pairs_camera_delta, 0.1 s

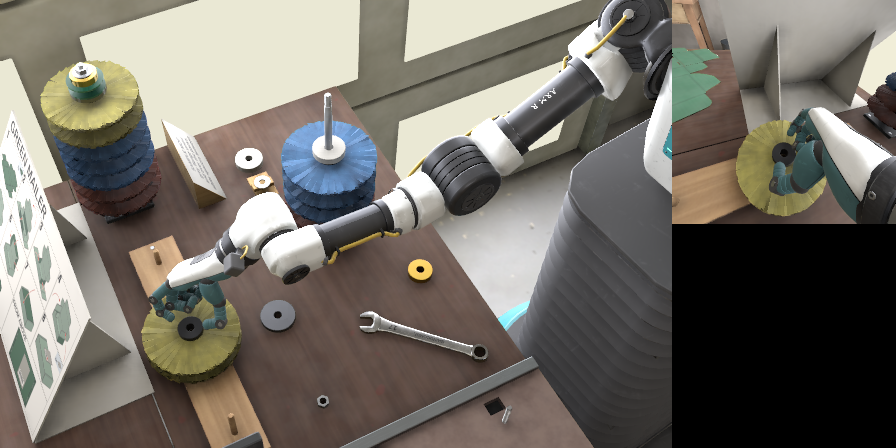R -231 160 1337, -12 90 41, -98 -18 11, 29, tips 16 17 107, 16 77 107, 6 44 75, -10 40 66, -21 39 60. Base. Camera 1242, 0 -59 -81

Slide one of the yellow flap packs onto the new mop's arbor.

position x=+0 y=+2 z=+2 rotation rx=+0.0 ry=+0.1 rz=+0.0 grip=-1 thumb thumb_x=+0 thumb_y=+0 thumb_z=+0 index index_x=+0 index_y=-1 index_z=+0 middle middle_x=+0 middle_y=+0 middle_z=+1 ring ring_x=+0 ring_y=+0 ring_z=+0 little little_x=+1 little_y=+0 little_z=-1 | base forward=+0 left=+0 turn_left=+0.0
